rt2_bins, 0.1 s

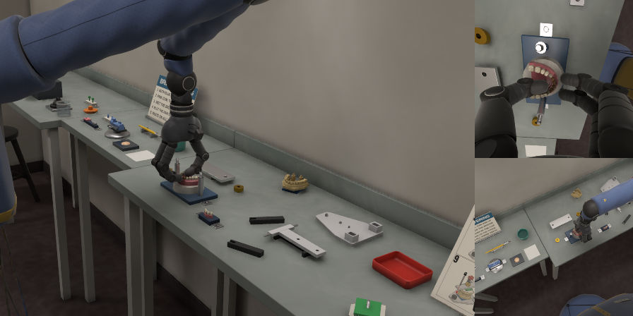R 595 -100 866, 1 0 -100, -100 -8 -1, 18, tips 0 -21 159, 15 20 161, -15 19 160. Camera -22 -1300 1413, 52 78 -34, 84 -54 4

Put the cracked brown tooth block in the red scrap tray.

0 128 128 128 128 128 128 228 128 129 129 128 126 128 128 126 128
